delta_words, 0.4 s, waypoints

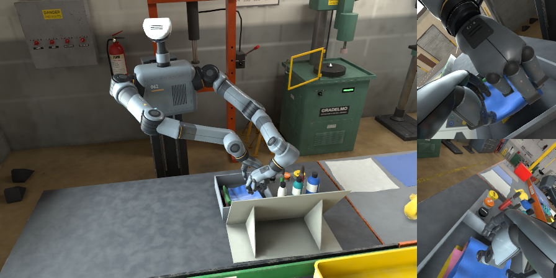R 169 867 1128, -7 100 -2, 99 7 13, 33, tips 17 22 123, 26 71 125, 6 71 124, -13 41 66. L 183 867 1040, -7 100 -2, 99 7 12, 33, tips 17 -22 123, 26 -71 125, 6 -71 124, -13 -40 66. Base. Camera 1782, -2 50 87, 100 4 0

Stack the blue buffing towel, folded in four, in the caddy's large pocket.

R left 16 up 70 near 2 tipaway 1 tipright 7 close 1t500500500i500499500m500500500r500500500 L left 16 up 69 near 2 tipaway 1 tipright 7 close 1t500500499i500499500m500500500r500500500 B500500500
